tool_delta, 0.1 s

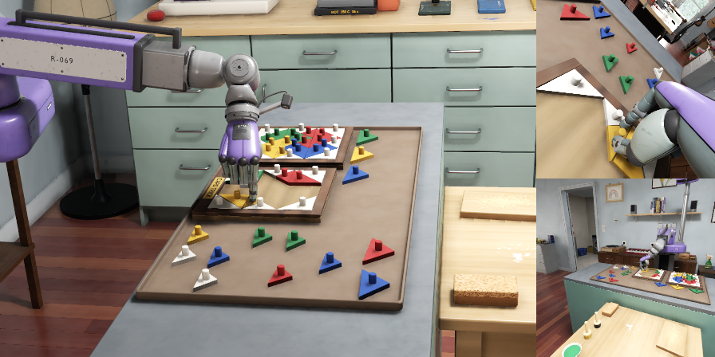R -71 646 1562, 0 100 0, -5 0 -100, 0, tips 16 37 122, 16 63 122, 7 33 73, -8 29 67, -17 30 59. Base. Camera 688, -2 37 93, 100 6 0

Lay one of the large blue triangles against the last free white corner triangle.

R500500492t500498500i500503500m500500501r500500500l500500501 B500500500
